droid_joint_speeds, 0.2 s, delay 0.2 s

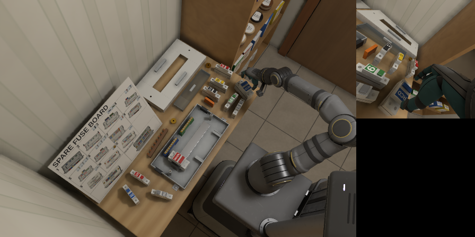R joints -48 -39 -97 124 -38 23 -11, 326 -303 105, 0 0 -100, 95 -32 0, 39, tips 13 4 105, 13 74 105, 5 37 62. Torso joints 526. Base. Camera 221 409 1290, 19 -31 -93, -81 -58 3

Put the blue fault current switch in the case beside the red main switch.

[-0.39, 0.06, -0.53, 0.08, -0.18, -0.37, 0.11, 0.52, 0.000, 0.000, 0.000, 0.000, 0.000, 0.000, 0.000, 0.000, 0.000, 0.000, 0.000, 0.000, 0.00]
